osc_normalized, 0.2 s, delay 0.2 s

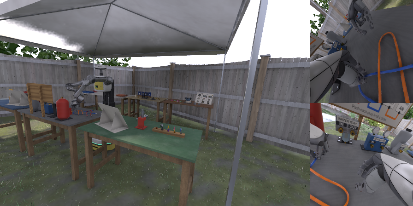R 483 -161 77, 11 24 -97, 88 -48 -2, 25, tips 15 30 134, 26 71 135, 7 71 135, -11 43 72. L 605 1 46, 20 -2 -98, -6 100 -3, 1, tips 16 -38 136, 27 -55 136, 6 -55 136, -11 -47 60. Base. Camera 1855 1884 586, -90 -40 -19, -41 91 4

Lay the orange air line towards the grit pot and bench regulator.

[0.002, 0.100, 0.003, 0.011, -0.003, -0.045, 0.54, 0.000, 0.000, 0.000, 0.000, 0.000, 0.000, 0.000, 0.000, 0.000, 0.000, 0.000, 0.000, 0.000, 0.002, 0.000, 0.000, 0.000, 0.000, 1.00, 0.000, 0.000, 0.000, 0.000, 0.000, 0.000, 0.000, 0.000, 0.000, 0.000, 0.000, 0.000, 0.000, 0.000, 0.000]
